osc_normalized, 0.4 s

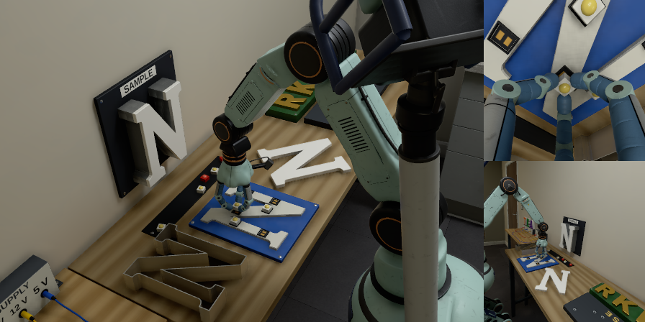R 403 -117 896, 2 1 -100, -13 99 1, 18, tips 0 -16 146, 14 8 146, -17 9 146. Base. Camera -49 793 1798, 34 -72 -60, -92 -39 -5

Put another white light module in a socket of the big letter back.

[-0.003, -0.003, -0.058, 0.007, -0.005, -0.007, 0.95, 0.000, -0.038, 0.022, 0.049, 0.022, 0.031, -0.052, 0.031, 0.033, 0.000, 0.000, 0.000]
